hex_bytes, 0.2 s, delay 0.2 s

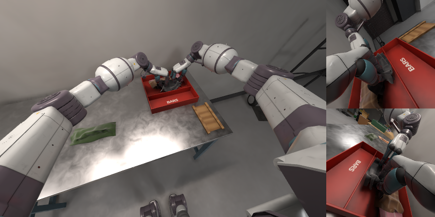R 102 598 687, -13 99 -5, -95 -13 -27, 0, tips 23 48 152, 31 71 154, 3 62 155. L 4 592 638, 14 99 4, -95 15 -27, 0, tips 20 -47 153, 28 -67 156, 5 -64 155. Base. Head -14 54. Camera 673, 0 81 58, 100 0 0

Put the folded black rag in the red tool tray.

7FA84385F800800800FFF8008008008008008008008008007F8851811800800800FFF800800800800800800800800800800800800800800
